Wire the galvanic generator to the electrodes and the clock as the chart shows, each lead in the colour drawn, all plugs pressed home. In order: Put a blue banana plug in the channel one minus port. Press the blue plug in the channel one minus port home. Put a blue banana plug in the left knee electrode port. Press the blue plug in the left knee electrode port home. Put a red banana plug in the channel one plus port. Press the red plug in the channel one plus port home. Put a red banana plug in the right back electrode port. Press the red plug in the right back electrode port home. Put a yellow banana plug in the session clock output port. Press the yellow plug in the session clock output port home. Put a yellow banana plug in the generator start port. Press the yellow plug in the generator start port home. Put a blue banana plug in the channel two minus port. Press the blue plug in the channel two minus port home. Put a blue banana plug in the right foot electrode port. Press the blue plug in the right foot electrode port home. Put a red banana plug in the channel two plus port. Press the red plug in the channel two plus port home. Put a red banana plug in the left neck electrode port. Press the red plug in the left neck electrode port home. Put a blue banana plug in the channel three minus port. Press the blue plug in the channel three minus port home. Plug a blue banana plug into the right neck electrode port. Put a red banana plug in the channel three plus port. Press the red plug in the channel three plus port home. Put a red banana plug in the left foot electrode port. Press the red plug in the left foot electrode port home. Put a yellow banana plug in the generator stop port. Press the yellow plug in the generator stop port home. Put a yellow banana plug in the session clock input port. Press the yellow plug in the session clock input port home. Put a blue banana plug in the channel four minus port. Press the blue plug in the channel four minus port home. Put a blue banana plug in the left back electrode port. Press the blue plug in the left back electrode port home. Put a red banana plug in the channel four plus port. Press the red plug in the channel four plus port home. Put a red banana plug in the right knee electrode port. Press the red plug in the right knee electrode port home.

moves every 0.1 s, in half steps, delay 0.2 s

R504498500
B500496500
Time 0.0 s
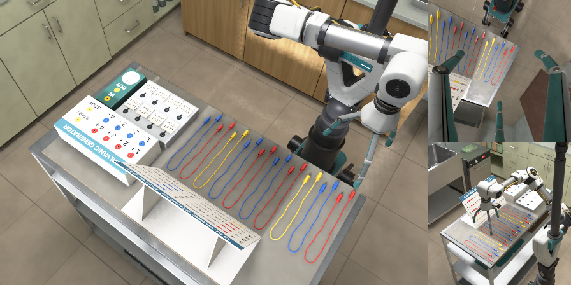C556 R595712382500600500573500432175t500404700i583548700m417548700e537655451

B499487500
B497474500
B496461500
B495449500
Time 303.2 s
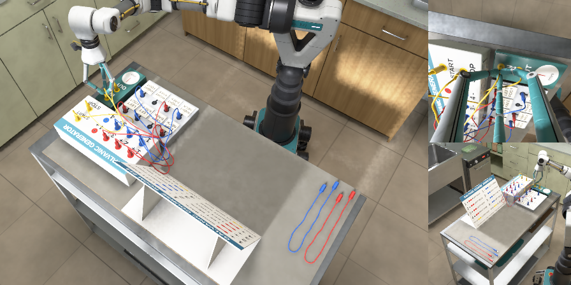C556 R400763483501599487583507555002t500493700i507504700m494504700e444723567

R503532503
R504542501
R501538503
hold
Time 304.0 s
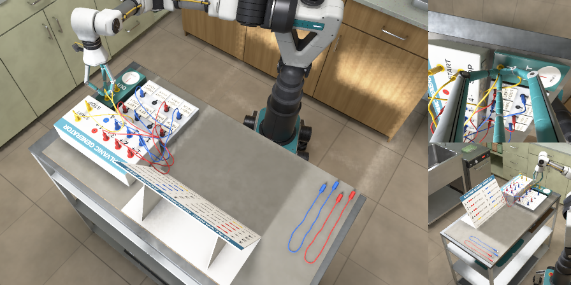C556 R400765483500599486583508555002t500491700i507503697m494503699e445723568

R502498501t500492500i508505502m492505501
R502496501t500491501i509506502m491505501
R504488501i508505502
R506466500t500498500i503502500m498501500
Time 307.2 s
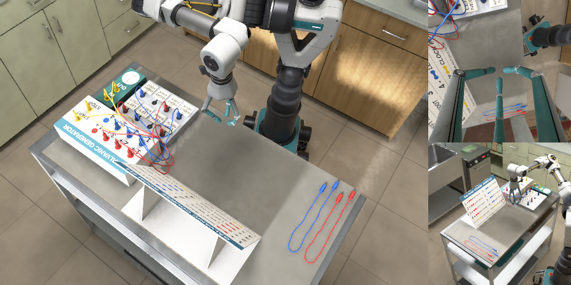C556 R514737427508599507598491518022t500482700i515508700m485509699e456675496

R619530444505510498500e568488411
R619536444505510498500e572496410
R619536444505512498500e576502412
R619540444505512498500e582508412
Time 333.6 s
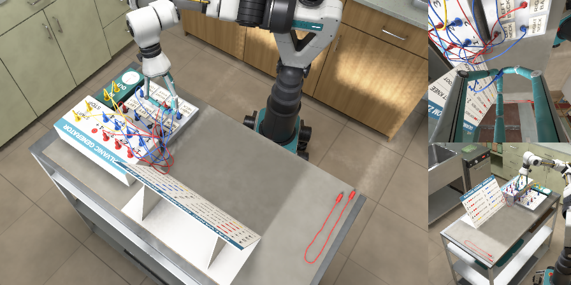C556 R464735438519594471596489527011t500491698i514508699m491506699e439702543

R431524544487458516500
R440540538486458518500
R453558531486458518500
R467572523486458518500e514552546
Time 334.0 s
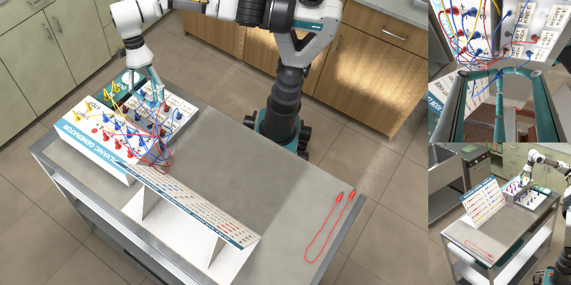C556 R451737446519593468586500551011t500491698i514507699m491506699e440710552

R481582516486462518500
R492586510487466516500
R498590506491478512500
R501584503
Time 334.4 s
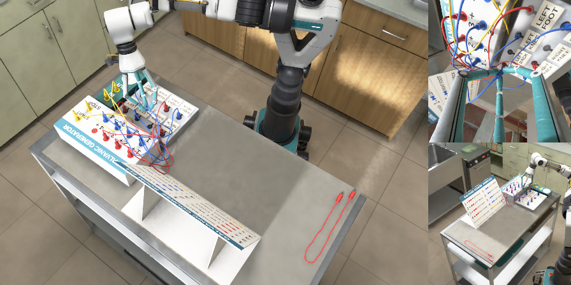C556 R443748450517592465570514570011t500491698i514507699m491506699e442718560

R504558501
R504526501i476489489m521488491
Rt500516494i480489491m521487490
hold
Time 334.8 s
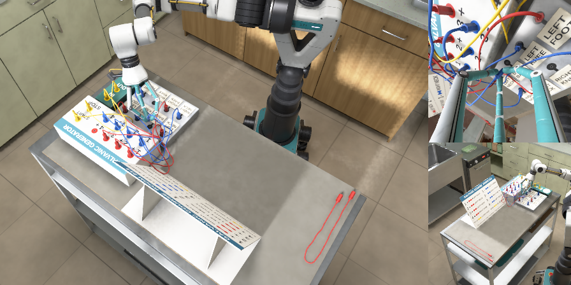C556 R442763451517591463562520576011t500491698i514507699m491506699e444722565

hold
hold
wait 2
R500502506485498494500e514532529
R497508512470498488500
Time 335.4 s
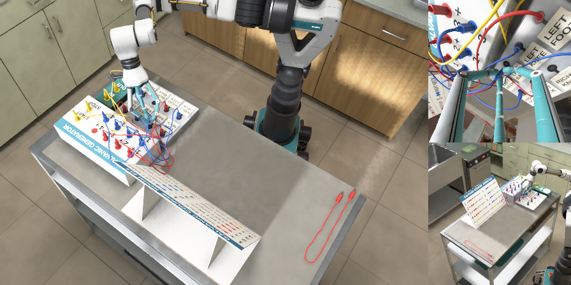C556 R443764451516591463562520576011t500491698i514508699m491506699e444722566

R495514517457498483500
R495516517457498483500
R496514509468500487500
R498512506
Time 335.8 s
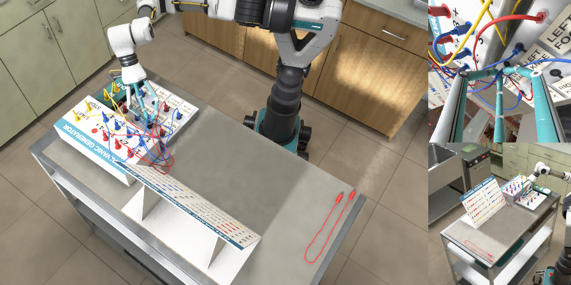C556 R442766451523582448563528572011t500491698i514508699m491506699e448730573

R502510501
R504508501
R504506501
R502506501e501506498
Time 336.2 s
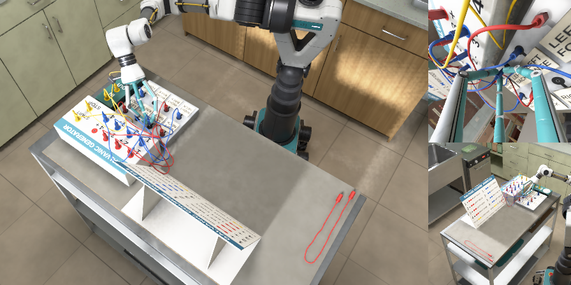C556 R442768452526575440564533569011t500491698i514508699m491506699e452736579

R502510501e501510496
R502514501
R503512503
Rt500517493i478487490m524486489
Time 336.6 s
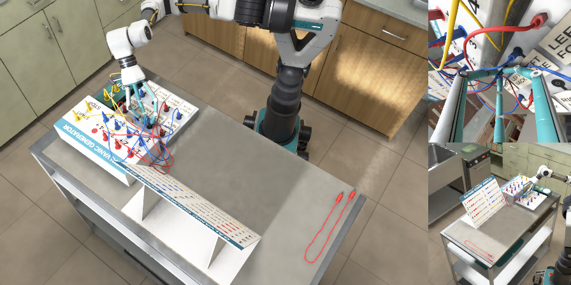C556 R442769452526575440564533569010t500492698i513507698m491506699e453737579

Rt500520492i475486489m527485487
Rt500522491i472484487m530483485
hold
R504504500
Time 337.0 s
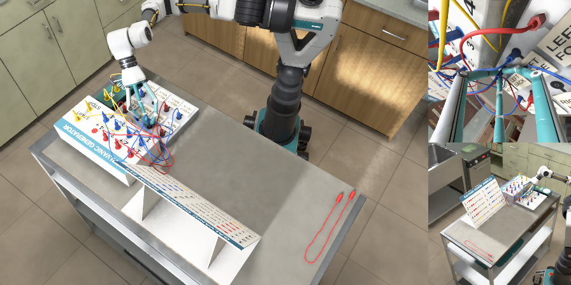C556 R442770452526575440564533569009t500492698i512507698m491505699e453738580

R504510500
R504516500
R504516501
R504516500
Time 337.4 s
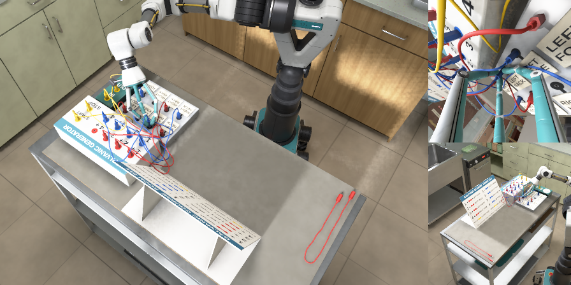C556 R442771452526575440565533569009t500492698i512507698m491505699e453738580

R503508499t500516494i479488491m523488490
R504498500t500503498i492496497m508497496
R504496500t500493501i502501501m496503500
R504494500502498501500t500492502i504502502m494505501
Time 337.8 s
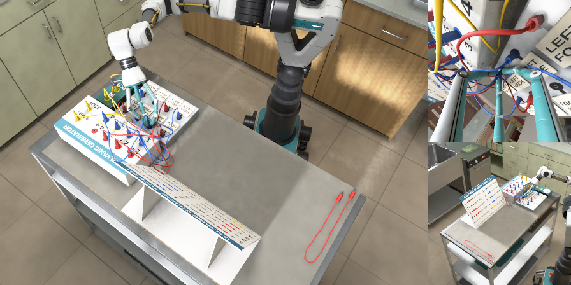C556 R442771452526576440564533569010t500491698i511506698m490504699e453737580

R505488498513498505500t500492502i504503502m495505501
R507484494528500511500t500496501i505503502
R508476490538500517500t500499500i504503501m499500500
R508472490542500519500t500501500i501500500m500499500
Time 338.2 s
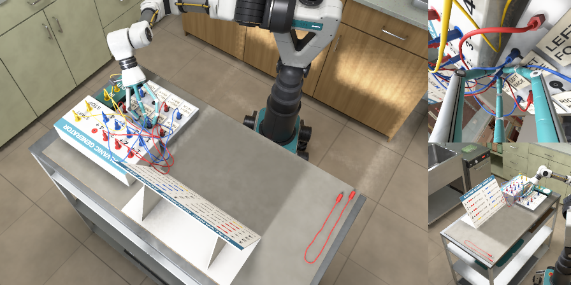C556 R442771452525579443564531571022t500482700i514508700m485509699e452736579

R508468490544500520500i499499499m501499500
R508468490544500520500
R508476490543500521500
R507486492542500519500
